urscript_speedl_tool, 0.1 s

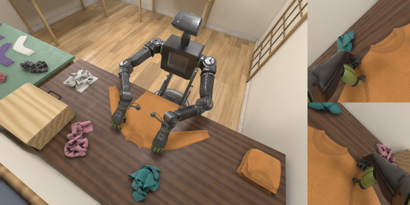R -175 870 400, 0 100 0, -48 0 -88, 40, tips 15 20 124, 21 74 126, 4 74 126, -12 75 122, -27 77 109. L 62 867 269, 0 100 0, 49 0 87, 40, tips 15 -20 124, 21 -74 125, 4 -74 125, -12 -75 122, -27 -77 109. Base. Camera 886, 4 83 56, 100 -5 0

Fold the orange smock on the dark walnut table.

speedl(in_tool([-0.008, -0.005, 0.002, 0.00, 0.00, 0.00]), a=5) # right
rq_move(149) # right
set_thumb([0.000, 0.000, 0.000]) # right
set_index([0.000, 0.000, 0.000]) # right
set_middle([0.000, 0.000, 0.000]) # right
set_ring([0.000, 0.000, 0.000]) # right
set_little([0.000, 0.000, 0.000]) # right
speedl(in_tool([-0.001, 0.002, 0.018, 0.00, 0.00, 0.00]), a=5) # left
rq_move(149) # left
set_thumb([0.000, 0.000, 0.000]) # left
set_index([0.000, 0.000, 0.000]) # left
set_middle([0.000, 0.000, 0.000]) # left
set_ring([0.000, 0.000, 0.000]) # left
set_little([0.000, 0.000, 0.000]) # left
set_base([0.000, 0.000, 0.00])
